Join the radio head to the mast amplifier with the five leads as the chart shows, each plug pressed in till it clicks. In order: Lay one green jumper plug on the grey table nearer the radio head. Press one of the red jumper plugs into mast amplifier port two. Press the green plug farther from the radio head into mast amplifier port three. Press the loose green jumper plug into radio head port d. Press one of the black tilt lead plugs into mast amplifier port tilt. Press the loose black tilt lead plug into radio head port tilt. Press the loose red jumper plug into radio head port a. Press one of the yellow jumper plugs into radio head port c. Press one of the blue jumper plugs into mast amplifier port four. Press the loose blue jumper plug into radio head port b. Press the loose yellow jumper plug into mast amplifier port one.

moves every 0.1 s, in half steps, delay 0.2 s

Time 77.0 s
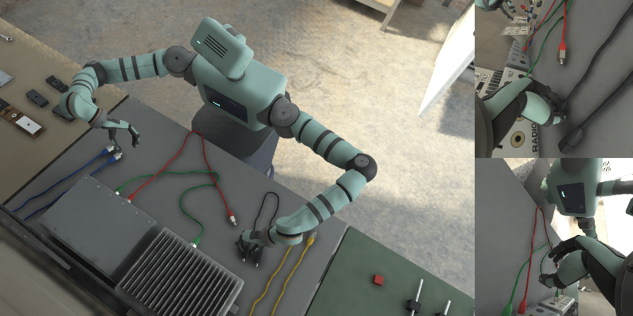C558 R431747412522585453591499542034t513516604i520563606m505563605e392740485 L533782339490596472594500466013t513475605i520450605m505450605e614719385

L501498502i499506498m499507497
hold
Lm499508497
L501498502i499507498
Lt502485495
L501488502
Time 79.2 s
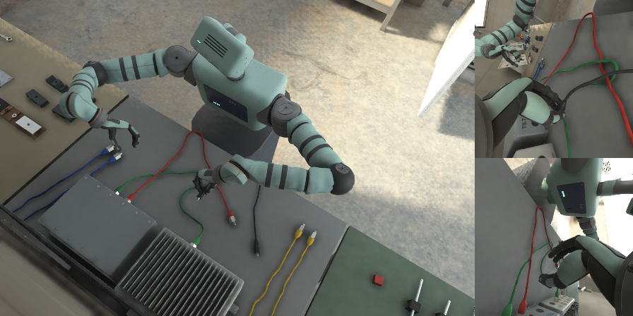C558 R431747412522585453591499542034t513516604i520563606m505563605e392740485 L492763383485596475584500446010t513473604i520450605m505451605e593715373

L397508464498508501500
L413516461499506503500
L436530463499504503500
L462532470
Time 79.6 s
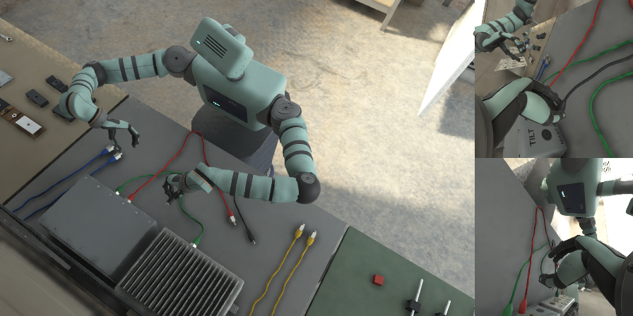C558 R430747412522585453591499542034t513516604i520563606m505563605e392740485 L467766375483596477580500440010t513473604i520450605m504451605e565720366

L484526481
L494514490
hold
hold
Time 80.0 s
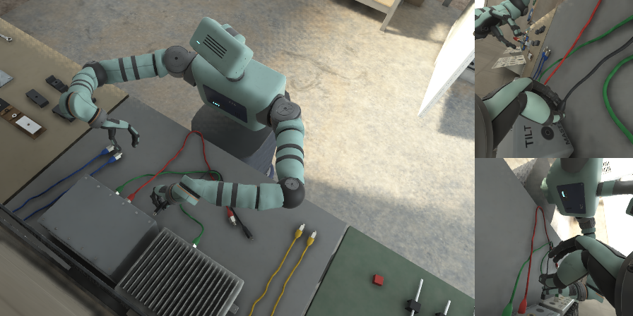C558 R430747412522585453591499542034t513516604i520563606m505563605e392740485 L461772370483596477580500439010t513473604i520450605m504451605e559725365

L503498501
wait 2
L496496491
L490494480
L491496482
